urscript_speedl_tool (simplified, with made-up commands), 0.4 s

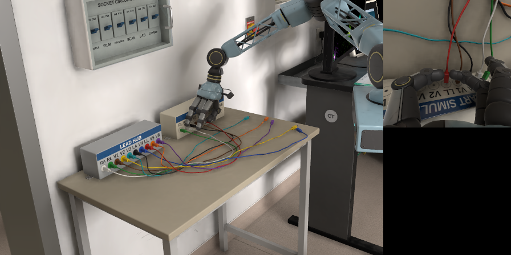R 17 763 1888, -23 96 -17, -56 -27 -78, 9, tips 0 -18 157, 30 95 176, 0 14 161, -30 94 177. Base. Camera 799, -2 38 92, 100 6 0

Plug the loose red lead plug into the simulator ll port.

speedl(in_tool([0.022, 0.008, 0.007, -0.02, -0.08, -0.20]), a=5)
rq_move(241)
set_thumb([0.000, 0.010, 0.003])
set_index([0.000, 0.075, -0.047])
set_middle([0.000, -0.009, 0.000])
set_ring([0.000, 0.079, -0.049])
set_base([0.000, 0.000, 0.000])
